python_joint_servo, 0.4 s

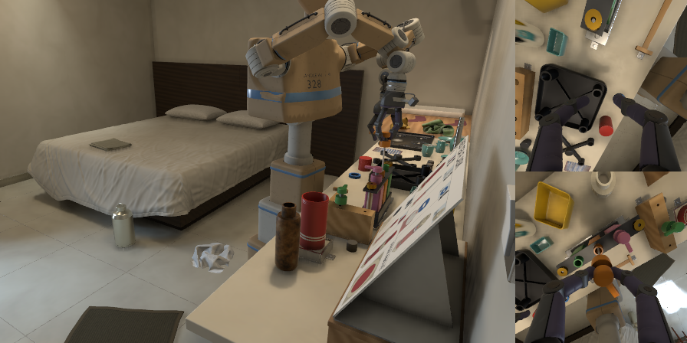R joints 121 -6 -126 78 -62 39 -76, 417 -96 274, -3 -7 -100, -37 -92 8, 18, tips 0 -15 144, 0 20 147. L joints 114 10 -116 116 -61 12 -132, 316 122 214, 0 0 -100, -83 -56 0, 35, tips 0 26 146, 0 -26 146. Torso joints 590. Base. Camera 858 -1225 544, -63 70 -33, 74 67 1
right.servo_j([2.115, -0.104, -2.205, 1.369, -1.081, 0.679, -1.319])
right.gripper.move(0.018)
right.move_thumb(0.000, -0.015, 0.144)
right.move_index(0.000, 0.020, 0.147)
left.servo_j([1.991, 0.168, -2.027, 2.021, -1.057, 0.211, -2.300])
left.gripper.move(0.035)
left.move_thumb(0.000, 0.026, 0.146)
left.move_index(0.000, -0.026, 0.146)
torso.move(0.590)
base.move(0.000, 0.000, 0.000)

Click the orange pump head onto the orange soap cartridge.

right.servo_j([2.023, -0.105, -2.225, 1.373, -1.042, 0.588, -1.294])
right.gripper.move(0.003)
right.move_thumb(0.000, 0.010, 0.132)
right.move_index(0.000, -0.026, 0.114)
left.move_index(0.000, -0.025, 0.146)
